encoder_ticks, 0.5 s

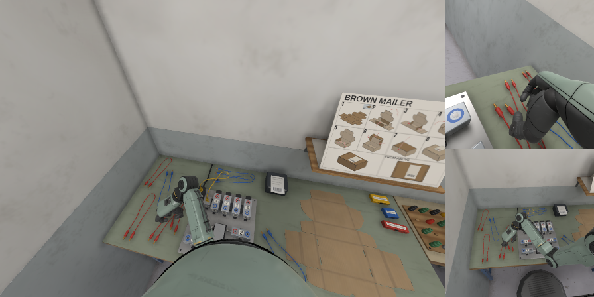R joints -28 8 99 38 -103 -72, 382 301 62, -7 -3 -100, -36 93 0, 16, tips 22 32 129, 23 81 131, 8 52 90, -13 49 80. Torso joints 771. Base. Head 7 46. Camera 110 9 893, 69 8 -72, 11 -99 0
1732,2135,3176,2483,880,1228,16,22,32,129,23,81,131,8,52,90,-13,49,80,771,0,0,2048,2123,2570

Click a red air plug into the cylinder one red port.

1727,2197,3023,2502,863,1244,16,22,32,129,23,82,131,7,52,89,-13,49,80,771,0,0,2048,2123,2571
